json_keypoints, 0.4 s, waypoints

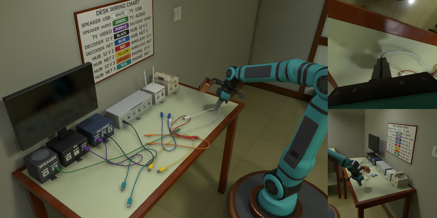R 301 -416 45, 34 -7 -94, 22 98 1, 3. Base. Camera 723 928 915, -8 -84 -54, -100 9 0
{"arm": {"points": [260.0, -407.8, 157.5, 298.5, -427.5, 45.0, 303.5, -405.4, 45.1]}, "base": [0.0, 0.0, 0.000]}

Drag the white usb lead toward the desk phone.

{"arm": {"points": [253.2, -414.2, 153.8, 292.6, -432.0, 41.4, 296.5, -412.4, 41.5]}}
